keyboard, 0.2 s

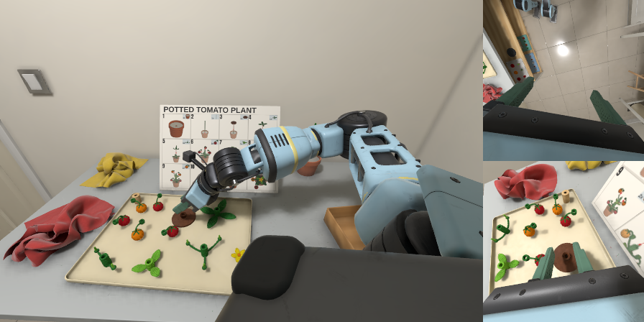R -170 401 413, -69 70 15, 21 0 98, 36. L -414 53 -243, 0 100 0, -50 0 -87, 110. Base. Head -60 32. Camera 464, 0 53 85, 100 0 0

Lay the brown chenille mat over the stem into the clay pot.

R> f14 s1 x3
